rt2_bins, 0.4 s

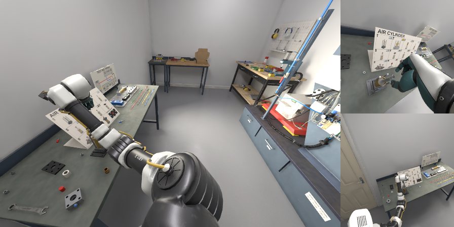R 582 -438 1146, 4 6 -100, 82 -58 0, 15, tips 15 25 124, 15 68 125, 6 43 75, -10 40 66, -22 40 59. Base. Head -74 35. Camera 23 -90 1510, 21 -79 -58, -96 -27 1

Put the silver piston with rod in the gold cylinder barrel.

0 128 126 128 128 130 128 232 128 132 128 128 125 128 128 128 128 128 128 128 128 128 128 128 128 128 128 128
